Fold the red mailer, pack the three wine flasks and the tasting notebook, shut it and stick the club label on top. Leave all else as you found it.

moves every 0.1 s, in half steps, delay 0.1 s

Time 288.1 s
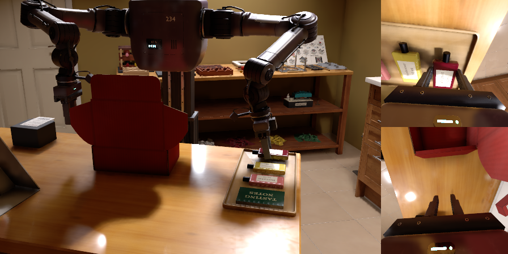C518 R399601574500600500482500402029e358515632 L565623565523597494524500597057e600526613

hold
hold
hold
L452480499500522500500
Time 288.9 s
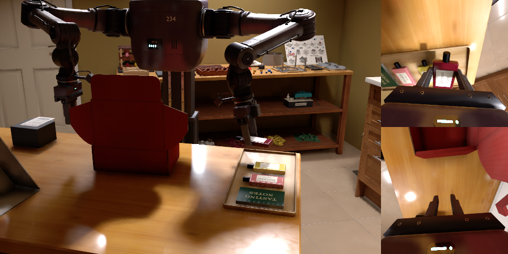C518 R399601574500600500482500402029e358515632 L545614563520597487553500585057e591520599

L392460499500550500500e428442435
L392466501500548500500e420446438
L390476502500544502500e414460444
L385488506500540502500
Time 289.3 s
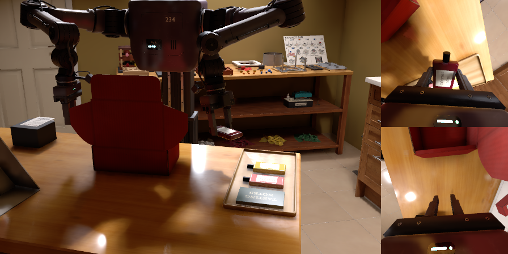C518 R399601574500600500482500402029e358515632 L517606562513597480583500555057e574508585

L383494506500538500500
L383498506500538500500
L383498508500538502500
L385496508500536502500e403496475
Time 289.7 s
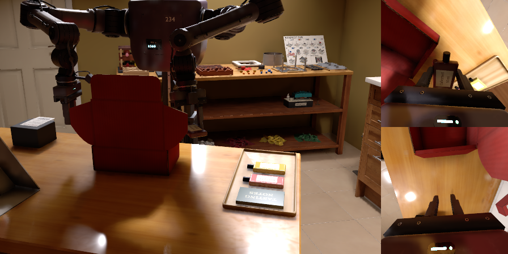C518 R399602574500600500482500402029e358515632 L494605563508597478595499532057e552507575

L385496508498536502500e403494483
L385496506498538502500e406500490
L387496506500538502500e410504496
R502498502 L389500506500538502500e412506502
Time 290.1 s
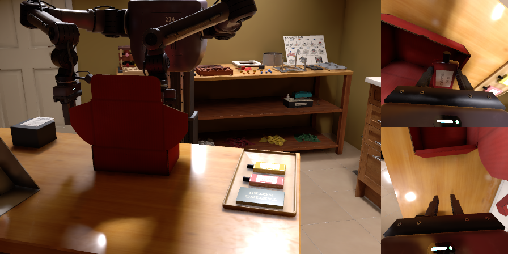C518 R399602574500600500482500402029e358515632 L465605564500597476600500500057e531506573

L397510507500534502500e420514504
L425542505500522502500e436536502
L458576503498510502500e450558499
L478600502e464572498
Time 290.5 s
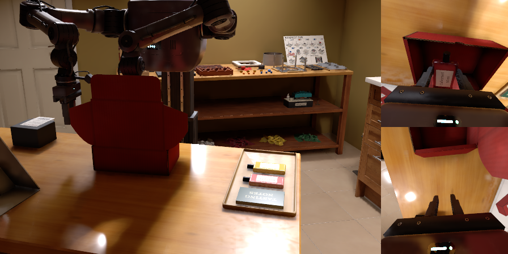C518 R398602574500600500482500402029e358515632 L447614565496597477598500482057e516514573

L490604501500500500500e468568502
L498572500500500500500
L504536500
L506514502
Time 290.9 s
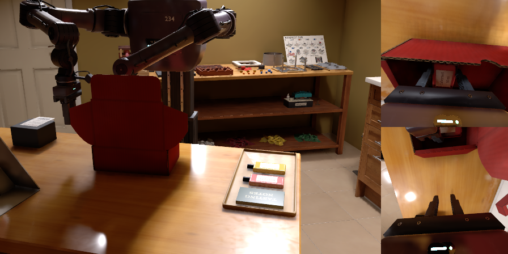C518 R399602574500600500482500402029e358515632 L445630564495597477598500481057e511524573

L506506502500500500511
L504502502
hold
hold
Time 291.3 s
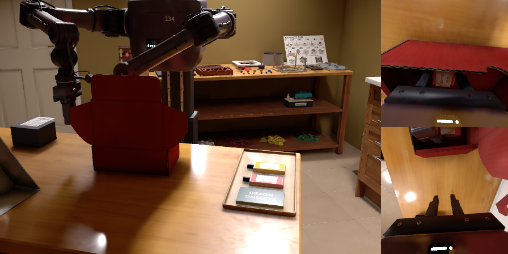C518 R399602574500600500482500402029e358515632 L445632565495597477598500481057e511525574

hold
hold
L504496500
L504478500
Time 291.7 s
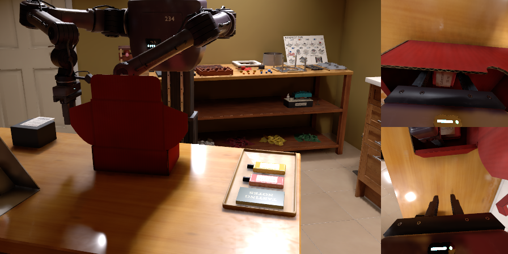C518 R399602574500600500482500402029e358515632 L445632565496597477598500481068e511525573

L504454502
L504418504
L510396505500498500500
L536408502500490500500
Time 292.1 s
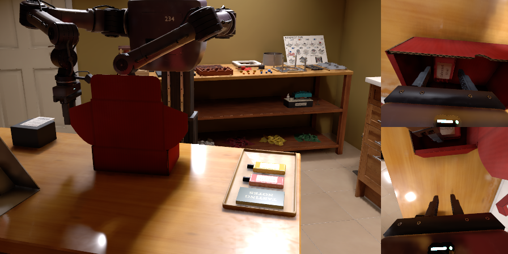C518 R399602574500600500482500402029e358515632 L446615565495597477598500482068e515515573

L566438497500480500500
L595468488500470500500e573476495
L615490484500464500500
L623498482500464500500e590488502
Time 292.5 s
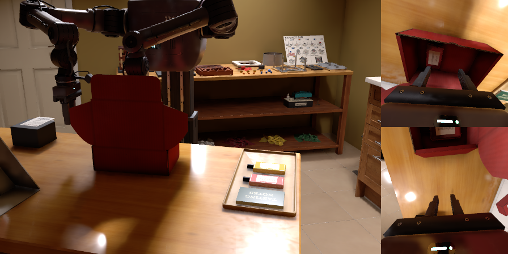C518 R399602574500600500482500402029e358515632 L465607563500597476600501503068e532510572

L625498483500464500500e587474512
L623498484500462498500e587480516
L621498486500462498500e591496520
L623498484500462500500e596506527
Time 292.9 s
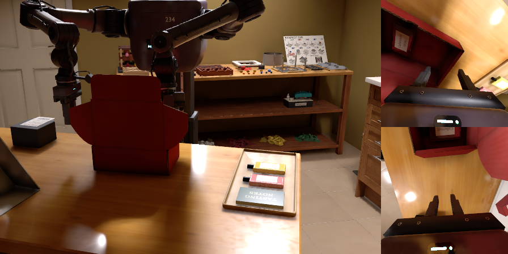C518 R399602574500600500482500402029e358515633 L489607559506597477596501528068e553506576

L623498482500462500500e596508535
L623502482500462498500e591508540
L622504482500462498508e581514544
L618512478500454500500e567522541
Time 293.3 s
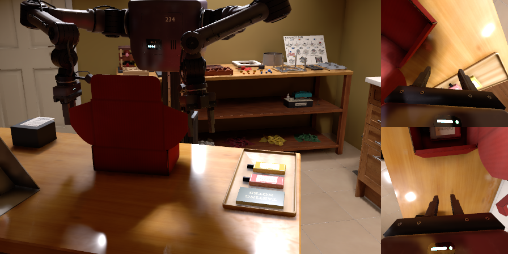C518 R399602574500600500482500402029e358515632 L516607555513597480584500555068e574508586

L614524472500446500500e552524534
L612530468500442498500e540524527
L611532466500442498500e531524522
L613534466500440500500e523522518
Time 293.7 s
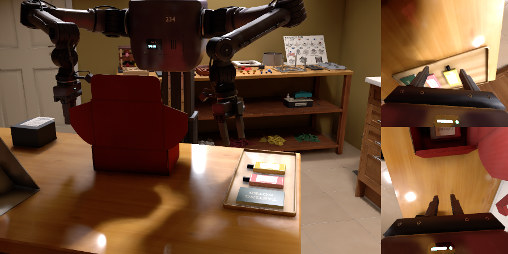C518 R399601574500600500482500402029e358515632 L542613549520597487554500584076e585514593

L604530469500444500500e515518511
L563518484500468498500
L518504497498490498500
L498496502
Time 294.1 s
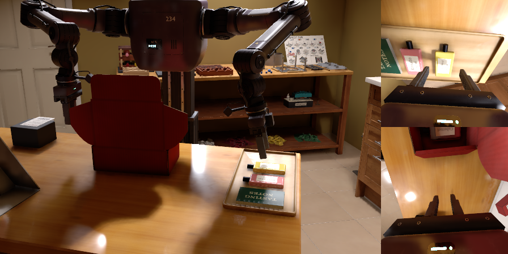C518 R399601574500600500482500402029e358515632 L560619544523597495525499597076e588516595

hold
hold
hold
L498530502
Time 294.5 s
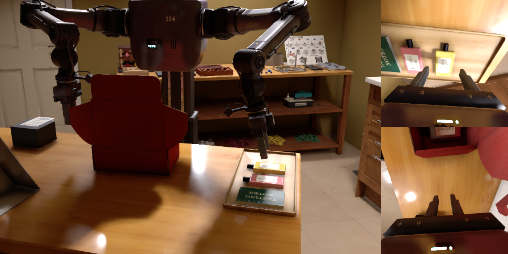C518 R399602574500600500482500402029e358515632 L559618544523597494525500597076e588516595

L496558504500502500500e485532481
L496558502e491538487
L498540502e495532492
L500524502e495522492
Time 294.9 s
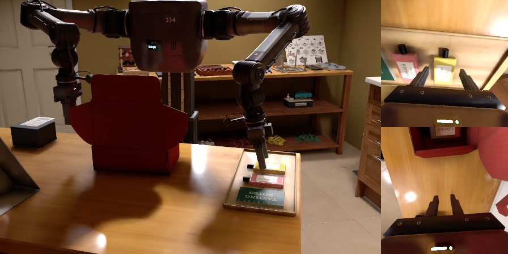C518 R399602574500600500482500402029e358516633 L559629543523597494526500597076e586523593

L500514504
L498506504
hold
hold
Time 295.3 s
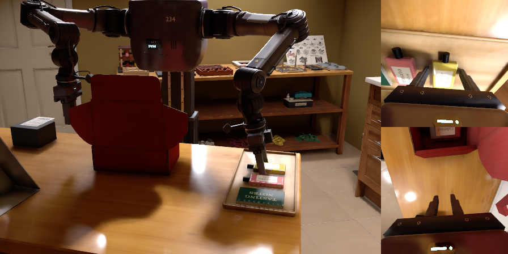C518 R399601574500600500482500402029e358515632 L559632544524597494526500597076e586524593

L500502502500500502476
hold
hold
hold
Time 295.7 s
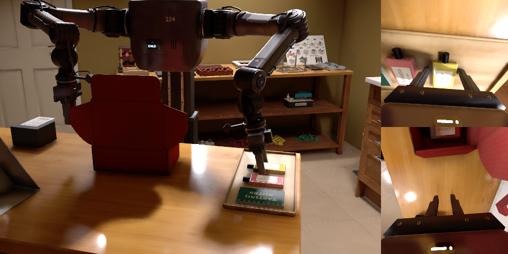C518 R399602574500600500482500402029e358515632 L559632544523597494526500597058e586524593

hold
hold
L500496502500500500493
L500484502
L496464502
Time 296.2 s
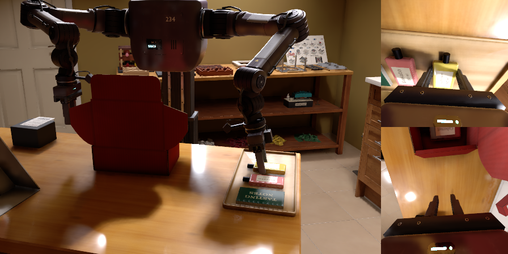C518 R399602574500600500482500402029e358515632 L559630544523597494526500597057e586524593

L490440505
L488442505
L494470504500500498504
hold
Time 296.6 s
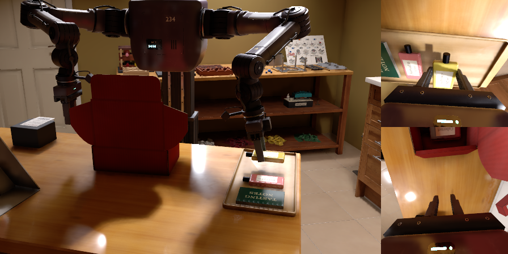C518 R399601574500600500482500402029e358515632 L557621544523597494526500597057e588521595

hold
hold
hold
hold
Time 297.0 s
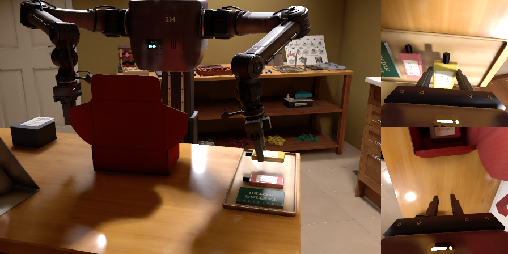C518 R399602574500600500482500402029e358515632 L557621544523597494526500597057e587521595

L498496504
hold
hold
L500498502
L494494506500504500500
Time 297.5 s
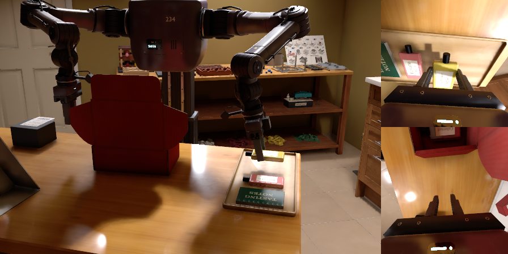C518 R399602574500600500482500402029e358515632 L557621544523597494526500597058e587521595

L455478517500524500500
L414460530500546500500e481480483
L397452537500556500500e475474478
L397452539500556500500e468474474
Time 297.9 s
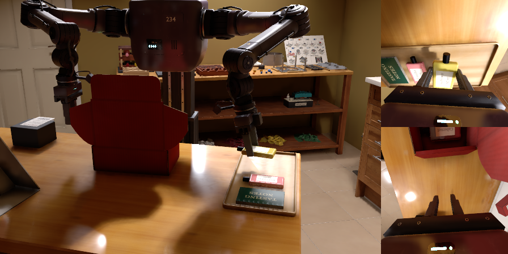C518 R399602574500600500482500402029e358515632 L541614549520597487553500585058e585518592

L395454537500556500500e460470469
L395460533500556500500e446460464
L394472527500554500500e435464459
L388484520500552500500e429476457
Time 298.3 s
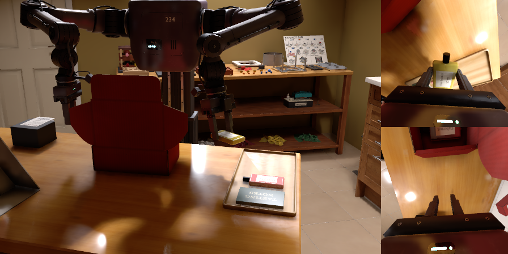C518 R399601574500600500482500402029e358515632 L518606555513597480583500555058e574510585

L384492518500552500500e421490456
L383496516500552502500e416492462
L383498514500552502500e414494468
L385498514500552502500e414498474
